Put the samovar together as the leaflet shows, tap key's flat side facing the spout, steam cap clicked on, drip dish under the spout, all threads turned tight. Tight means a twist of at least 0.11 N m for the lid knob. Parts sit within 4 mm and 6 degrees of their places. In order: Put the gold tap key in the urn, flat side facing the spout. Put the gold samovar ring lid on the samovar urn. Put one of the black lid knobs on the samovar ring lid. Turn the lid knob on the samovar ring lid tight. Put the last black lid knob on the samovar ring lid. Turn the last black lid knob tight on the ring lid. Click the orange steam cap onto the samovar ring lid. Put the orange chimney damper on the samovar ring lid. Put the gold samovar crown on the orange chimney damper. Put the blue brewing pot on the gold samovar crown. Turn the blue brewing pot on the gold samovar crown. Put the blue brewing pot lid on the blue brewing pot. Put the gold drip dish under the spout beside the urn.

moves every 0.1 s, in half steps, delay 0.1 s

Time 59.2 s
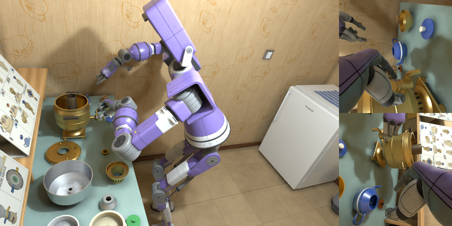C535 R421683568437577512482500402027t515518624i515575626m507544574r490540566e516632623 L434702509423560478529502404022t515479624i515427626m506457573r490459565e487674422

Lm500500502
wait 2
L517492505e497498502
L534484511e498502507
L543474512e499504511
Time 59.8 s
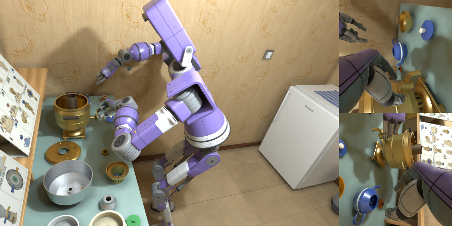C535 R421683568437577512482500402027t515518624i515575626m507544574r490540566e516632623 L437700509423560478529502404022t515479624i515427625m506457574r490460566e487674423

L540470512e496504514
L532470511e496502514
L525476508e494500512
L514486504
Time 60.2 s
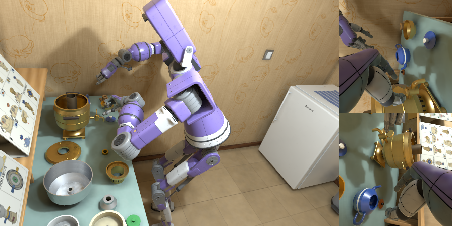C535 R421683568437576512482500402027t515518624i515575626m507544574r490540566e516632623 L444694511423560478529502404022t515479624i515427625m506457574r490459566e486674425

hold
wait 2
Lt500501500i500499500m500500501
Lt500508502i501490502m500499510
Lt500520502i504479502m499486535
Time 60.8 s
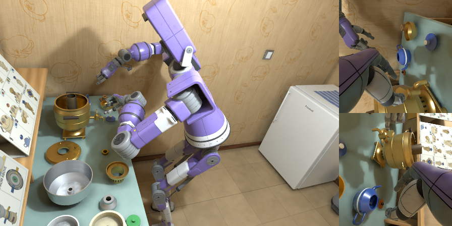C535 R421683568437577512482500402027t515518624i515575626m507544574r490540566e516632623 L445694512423560478529502404022t515479624i515427625m506457574r490460566e486674425

Lt500527500i504476500m499463547
Lt500525497i506478497m500443538
Li505487497m501456517
Li504493498m501473502
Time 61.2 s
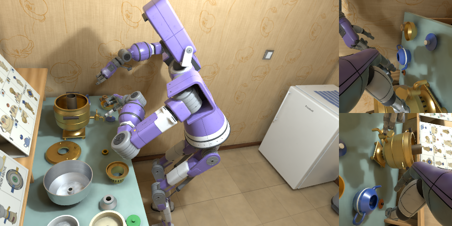C535 R421683568437577512482500402027t515518624i515575626m507544574r490540566e516632623 L445694512423560478529502404087t515508624i521398626m505413626r490459566e486674425

Lm501488499
hold
hold
hold
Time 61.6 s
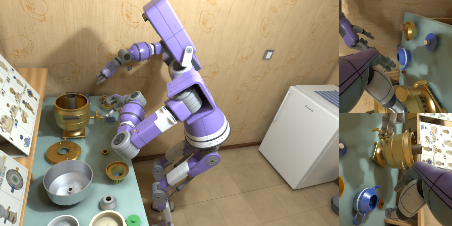C535 R421683568437577512482500402027t515518624i515575626m507544574r490540566e516632623 L445694512423560478529502404096t515512623i524394624m506394625r490459566e486674425

L508486484505490493500t500490501i500505501m500506500
L515470465509480485500t500485501i500511501m500512500
L518466452512474480500t500485501i500512501m500512500
L514474450514474479500t500495500i500512500m500512500
